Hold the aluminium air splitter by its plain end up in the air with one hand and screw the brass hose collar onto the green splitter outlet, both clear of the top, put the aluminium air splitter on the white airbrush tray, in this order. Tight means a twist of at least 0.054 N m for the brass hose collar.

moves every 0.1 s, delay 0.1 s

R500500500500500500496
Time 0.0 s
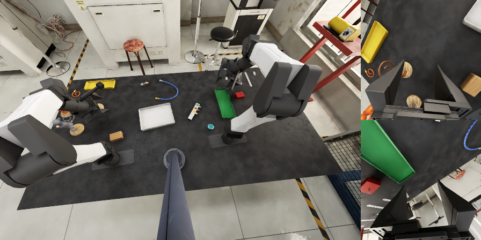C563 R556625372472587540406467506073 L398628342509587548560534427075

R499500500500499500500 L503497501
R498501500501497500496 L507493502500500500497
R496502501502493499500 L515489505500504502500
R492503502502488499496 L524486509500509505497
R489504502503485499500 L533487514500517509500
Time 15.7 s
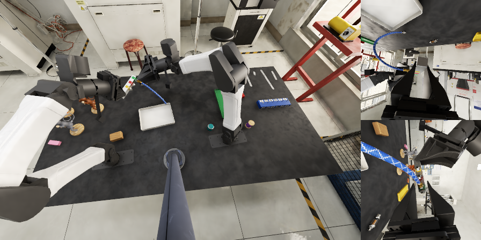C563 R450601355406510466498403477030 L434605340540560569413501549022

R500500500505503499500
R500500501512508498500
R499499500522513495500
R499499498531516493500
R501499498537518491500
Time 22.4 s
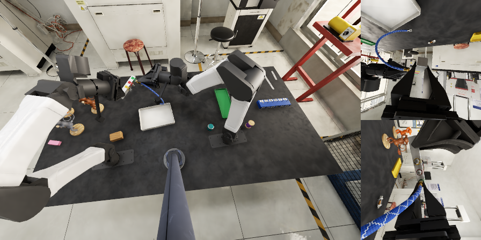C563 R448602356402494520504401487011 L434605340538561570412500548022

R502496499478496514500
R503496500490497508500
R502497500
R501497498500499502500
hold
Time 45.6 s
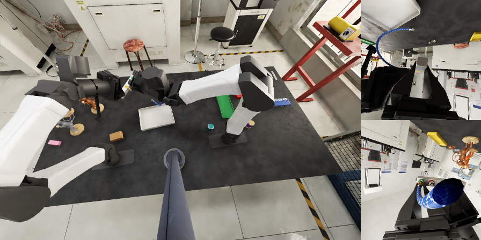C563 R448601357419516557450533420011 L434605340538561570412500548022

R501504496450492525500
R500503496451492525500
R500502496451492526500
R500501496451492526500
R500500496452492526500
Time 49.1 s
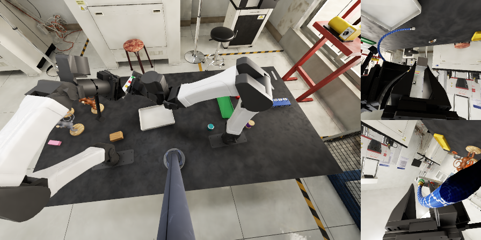C563 R448601357428504569466585459035 L434605340539560570412501548022

R498502499551507472500
R499501498549507473500
R500501498539506479500
R501501498527504485500
R500500497514502492500
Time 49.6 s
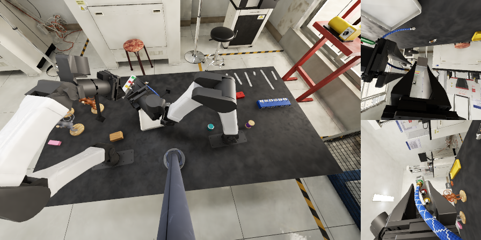C563 R447601356432483572501597524035 L434605340539560570412501548022

R500501498
hold
hold
R500504500500500499465
hold
hold
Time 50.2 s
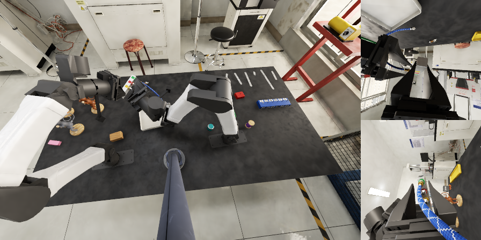C563 R448600356433482572502597526011 L434605340539560570412501548022

hold
R500503500500500500500
R500503500495499503500
R500503502487498506500
R500503503475496513500
R500503503464495519500
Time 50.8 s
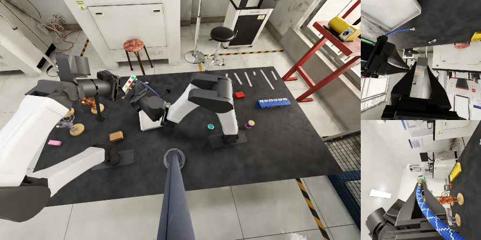C563 R447600356432485572495599516011 L434605340538560570412500548022

R500504501456494523500
R501504500452494525500
R501504500451494525500
R501504499451494525500
R501504499451493525500
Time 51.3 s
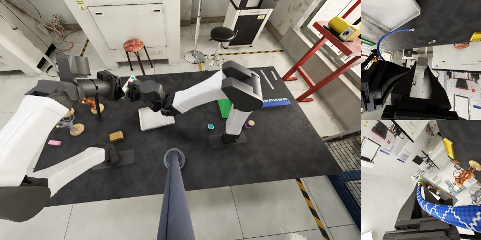C563 R447601357426509566459572445011 L434605340538561570412500548022

R501503498450493526500
R501503497450493525500
R501503496451493525500
R500502496451492526500
R500502496451492526500
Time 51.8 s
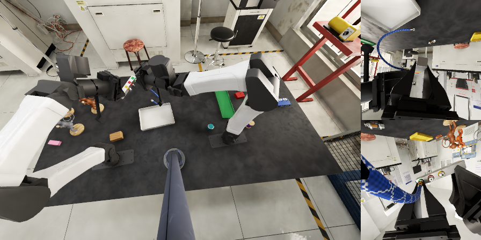C563 R448601357412518545452485413011 L434605340538561570412500548022

R500500496451492526500
R500499497452492526500
R500498497452492527500
R500497497453492527500
R501496498455492527500
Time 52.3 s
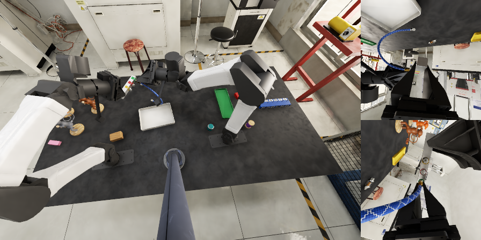C563 R448602357403502523490407464011 L434605340538561569412501548022

R502495498458493525500
R503495498467494520500
R503495498478495514500
R502496498489497509500
hold
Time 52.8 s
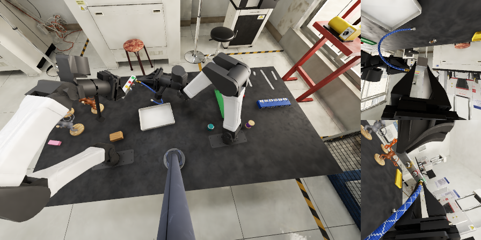C563 R448602356403484519519403514011 L434605340539560570413501549022

R502497499500499502500
R502497499
R501497499501499501519
R501497498
hold
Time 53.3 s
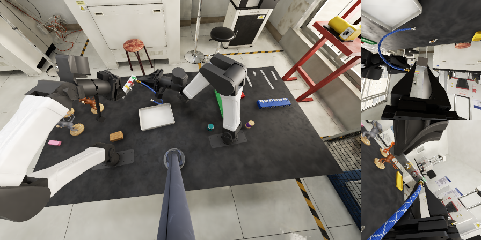C563 R448602357403484519520403515030 L434605340539560570413501549022

hold
R501497499501500501505
R501497499507500498500
R501497499516502493500
R500497497529504486500
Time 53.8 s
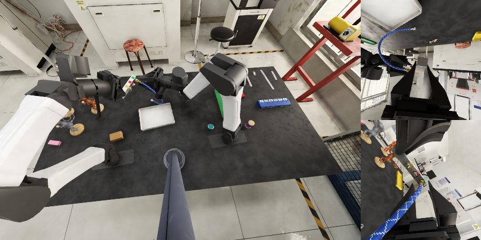C563 R448602356403488519513401502035 L434605340539560570413501549022

R500497500541506479500
R501498500549506474500
R501499499552506472500
R501500499554507471500
R501500500554507471500 L503491504
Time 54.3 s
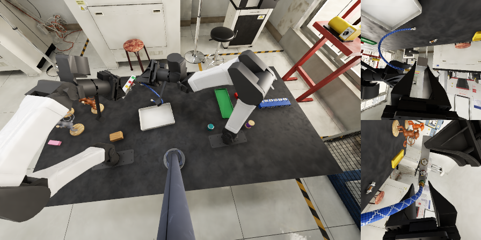C563 R448602356406513530468438428035 L434605340539560570413501549022

R501500501554507470500
R501498501554507471500
R500496502555507471500
R500495502554507472500
R498495502554507472500
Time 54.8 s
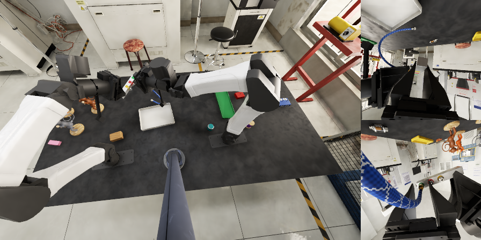C563 R449602356420517557452538421035 L434605340539560570413501548022

R497496502554507472500
R497499502553507471500
R497501500553507470500
R498502499551507471500
R500501499547506474500
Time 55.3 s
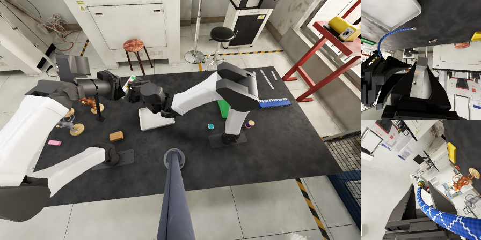C563 R447601357431494572484598493035 L434605340539560570412500548022

R501500498538505479500
R500500497527504486500
R501500499515502493500
hold
R500502499501500499500
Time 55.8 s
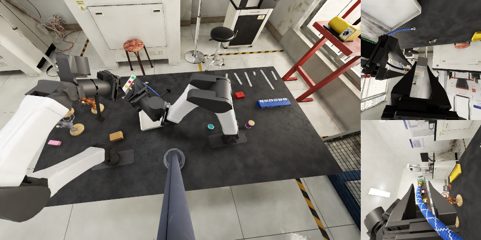C563 R448600356432481571501596527035 L434605340539560570412500548022

hold
R500503502500501499465
hold
hold
hold
R500501501499500500500
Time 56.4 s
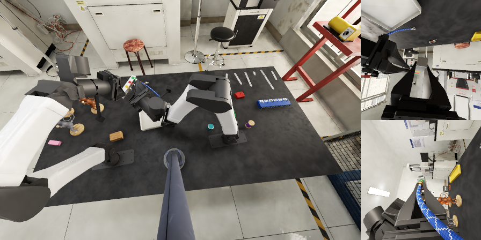C563 R448601356433481571502596527011 L434605340539560570412500548022

R499501501494499503500
R499502501486498507500
R499502503474496513500
R500502503462495519500
R500503502454494524500
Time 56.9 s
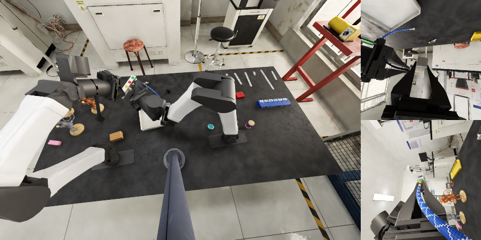C563 R447601357431492572484599495011 L434605340538561570412500548022

R501503500451493526500
R501503500450493527500
R501503499449493527500
R501503498449493526500
R500503497449493526500
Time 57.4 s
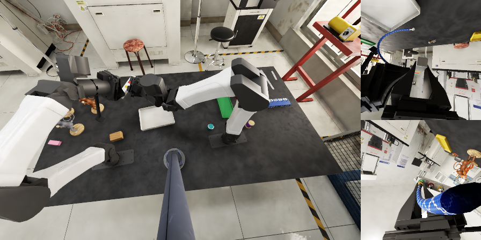C563 R448601357423513562453555430011 L434605340538561570412500548022

R500503497448493526500
R500502496449492527500
R500501496449492527500
R500500496449492527500
R500499497450492527500
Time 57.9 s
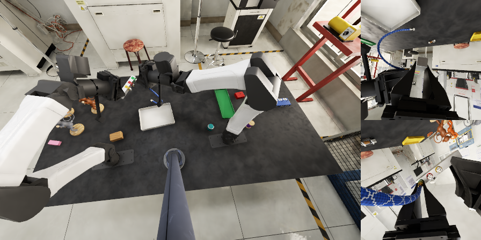C563 R448602357409517538459459419011 L434605340538561570412500548022

R500498497451492528500
R500497497452492528500
R501496498456493525500
R502495499464494520500
R503494499474495515500
